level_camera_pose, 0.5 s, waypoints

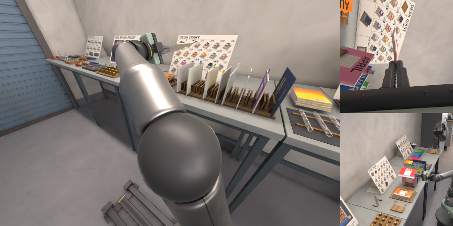R -16 48 592, 58 0 82, -29 -93 21, 3. Base. Head -9 34. Camera 256, 0 56 83, 100 0 0
R496512398558500582471407521003 B500500500 E500500

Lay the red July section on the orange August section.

R472527415557500582496400503000
